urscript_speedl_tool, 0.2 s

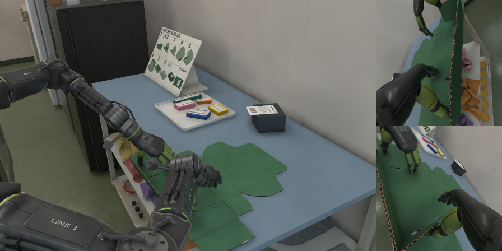R 13 628 731, 5 99 10, 37 -11 92, 82, tips 15 0 125, 21 94 126, 4 98 125, -13 99 122, -28 99 105. L -134 663 921, 10 97 21, -93 2 38, 96, tips 16 13 122, 21 -105 124, 4 -107 125, -13 -107 122, -28 -104 102. Base. Camera 1437, -2 48 88, 100 3 0

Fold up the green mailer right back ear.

speedl(in_tool([-0.096, -0.012, 0.015, 0.02, 0.01, -0.68]), a=5) # right
rq_move(71) # right
set_thumb([0.000, 0.000, 0.000]) # right
set_index([0.000, -0.007, 0.001]) # right
set_middle([0.000, -0.019, 0.000]) # right
set_ring([0.000, -0.017, 0.001]) # right
set_little([0.005, -0.014, 0.005]) # right
speedl(in_tool([0.000, 0.000, 0.000, 0.00, 0.00, 0.00]), a=5) # left
rq_move(20) # left
set_thumb([0.000, 0.000, 0.000]) # left
set_index([0.000, 0.000, 0.000]) # left
set_middle([0.000, 0.000, 0.000]) # left
set_ring([0.000, 0.000, 0.000]) # left
set_little([0.000, 0.000, 0.000]) # left
set_base([0.000, 0.000, 0.00])
